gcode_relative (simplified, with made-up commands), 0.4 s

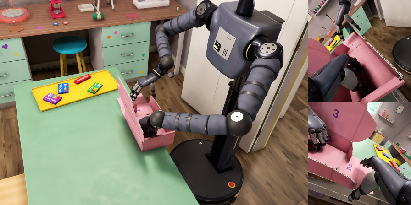R 442 -134 897, 17 17 -97, 98 -9 16, 96, tips 15 -12 123, 21 106 124, 4 107 125, -12 107 122, -28 104 102. L 502 91 868, 1 0 -100, 10 100 0, 35, tips 15 -22 124, 21 -72 125, 4 -71 125, -13 -73 121, -27 -74 109. Base. Camera 943 916 1853, -36 -67 -64, -91 42 7

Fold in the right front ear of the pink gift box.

T1 G91 G1 X23.8 Y19.0 Z-8.6 A0.2 B-0.2 C1.3 S96.0
T2 G91 G1 X0.0 Y0.0 Z0.0 A0.0 B0.0 C0.0 S38.7
T2 M100 (thumb) -0.1 -1.3 0.0
